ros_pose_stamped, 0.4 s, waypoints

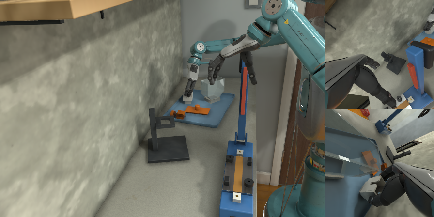R 646 -85 64, 30 4 -95, -13 99 0, 51, tips 15 11 125, 21 77 125, 4 78 125. L 407 375 316, 0 0 -100, -100 0 0, 96, tips 15 12 123, 21 -106 124, 4 -106 125. Base. Camera 363 1152 619, 29 -84 -45, -95 -29 -7
right_pose: {position: {x: 0.6463, y: -0.0850, z: 0.0637}, orientation: {x: -0.062, y: 0.986, z: 0.010, w: 0.153}}
right_gripper: {position: 0.0507}
right_thumb: {thumb_x: 0.0154, thumb_y: 0.0115, thumb_z: 0.1245}
right_index: {index_x: 0.0208, index_y: 0.0769, index_z: 0.1253}
right_middle: {middle_x: 0.0040, middle_y: 0.0775, middle_z: 0.1255}
left_pose: {position: {x: 0.4065, y: 0.3749, z: 0.3159}, orientation: {x: 0.707, y: -0.707, z: 0.000, w: 0.000}}
left_gripper: {position: 0.0960}
left_thumb: {thumb_x: 0.0152, thumb_y: 0.0120, thumb_z: 0.1231}
left_index: {index_x: 0.0212, index_y: -0.1057, index_z: 0.1242}
left_middle: {middle_x: 0.0041, middle_y: -0.1062, middle_z: 0.1253}
base: {forward: 0.0000, left: 0.0000, turn_left: 0.000}

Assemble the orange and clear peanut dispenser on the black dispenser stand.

right_pose: {position: {x: 0.6514, y: -0.0827, z: 0.0980}, orientation: {x: -0.060, y: 0.986, z: 0.008, w: 0.155}}
right_gripper: {position: 0.0358}
right_thumb: {thumb_x: 0.0164, thumb_y: 0.0309, thumb_z: 0.1215}
right_index: {index_x: 0.0203, index_y: 0.0637, index_z: 0.1232}
right_middle: {middle_x: 0.0042, middle_y: 0.0706, middle_z: 0.1242}
base: {forward: 0.0000, left: 0.0001, turn_left: 0.000}
